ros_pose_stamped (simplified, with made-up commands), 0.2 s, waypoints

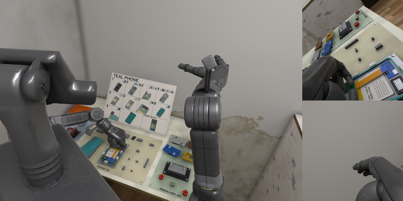R 458 31 591, 38 92 0, 92 -38 10, 96, tips 15 -12 123, 21 106 124, 4 106 125, -13 107 122, -28 104 102. L 369 367 15, 6 -9 -99, -53 84 -11, 0, tips 17 -35 106, 18 -57 108, 6 -43 69, -10 -41 61, -21 -40 55. Base. Camera -33 -291 814, 57 62 -54, 75 -66 5
right_pose: {position: {x: 0.4580, y: 0.0308, z: 0.5910}, orientation: {x: -0.568, y: -0.424, z: -0.606, w: 0.362}}
right_gripper: {position: 0.0960}
right_thumb: {thumb_x: 0.0149, thumb_y: -0.0121, thumb_z: 0.1231}
right_index: {index_x: 0.0211, index_y: 0.1057, index_z: 0.1242}
right_middle: {middle_x: 0.0039, middle_y: 0.1063, middle_z: 0.1253}
right_ring: {ring_x: -0.0125, ring_y: 0.1067, ring_z: 0.1216}
right_little: {little_x: -0.0281, little_y: 0.1044, little_z: 0.1022}
left_pose: {position: {x: 0.3688, y: 0.3668, z: 0.0147}, orientation: {x: -0.278, y: 0.959, z: -0.052, w: 0.017}}
left_gripper: {position: 0.0000}
left_thumb: {thumb_x: 0.0171, thumb_y: -0.0352, thumb_z: 0.1063}
left_index: {index_x: 0.0185, index_y: -0.0567, index_z: 0.1080}
left_middle: {middle_x: 0.0064, middle_y: -0.0434, middle_z: 0.0687}
left_ring: {ring_x: -0.0096, ring_y: -0.0406, ring_z: 0.0610}
left_little: {little_x: -0.0214, little_y: -0.0402, little_z: 0.0549}
base: {forward: 0.0000, left: 0.0000, turn_left: 0.000}

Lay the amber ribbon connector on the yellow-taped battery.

right_pose: {position: {x: 0.4581, y: 0.0308, z: 0.5909}, orientation: {x: -0.568, y: -0.424, z: -0.606, w: 0.362}}
right_thumb: {thumb_x: 0.0149, thumb_y: -0.0120, thumb_z: 0.1231}
right_index: {index_x: 0.0211, index_y: 0.1056, index_z: 0.1242}
right_ring: {ring_x: -0.0126, ring_y: 0.1067, ring_z: 0.1216}
left_pose: {position: {x: 0.3688, y: 0.3666, z: 0.0142}, orientation: {x: -0.278, y: 0.959, z: -0.052, w: 0.017}}
left_gripper: {position: 0.0034}
left_thumb: {thumb_x: 0.0171, thumb_y: -0.0322, thumb_z: 0.1063}
left_index: {index_x: 0.0185, index_y: -0.0597, index_z: 0.1070}
left_middle: {middle_x: 0.0063, middle_y: -0.0433, middle_z: 0.0691}
left_ring: {ring_x: -0.0097, ring_y: -0.0406, ring_z: 0.0613}
left_little: {little_x: -0.0209, little_y: -0.0401, little_z: 0.0556}
base: {forward: 0.0000, left: 0.0001, turn_left: 0.000}
